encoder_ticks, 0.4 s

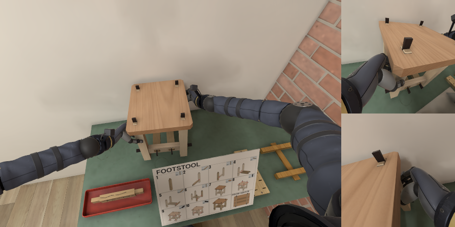R joints 61 37 -95 66 1 -10 144, 703 -174 215, 29 70 -66, 92 -39 -1, 32, tips 15 24 124, 20 70 125, 3 72 125, -13 70 121, -28 68 109. L joints 54 43 -94 94 19 -9 106, 518 41 219, -10 -75 -66, -99 12 0, 30, tips 14 -24 124, 20 -69 126, 3 -69 125, -13 -68 121, -27 -65 109. Torso joints 869. Base. Head -11 51. Camera 130 -16 835, 62 -13 -78, -20 -98 0
2739,2469,968,2795,2061,1937,3681,32,15,24,124,20,70,125,3,72,125,-13,70,121,-28,68,109,2660,2542,981,3122,2264,1948,3253,30,14,-24,124,20,-69,126,3,-69,125,-13,-68,121,-27,-65,109,869,0,0,2048,1918,2626

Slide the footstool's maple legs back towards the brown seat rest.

2738,2479,973,2815,2058,1924,3682,17,22,57,112,20,50,119,3,62,121,-11,65,120,-28,67,109,2657,2550,986,3134,2261,1943,3253,15,21,-58,111,20,-49,119,4,-57,121,-13,-65,120,-27,-65,109,870,0,0,2017,1919,2626
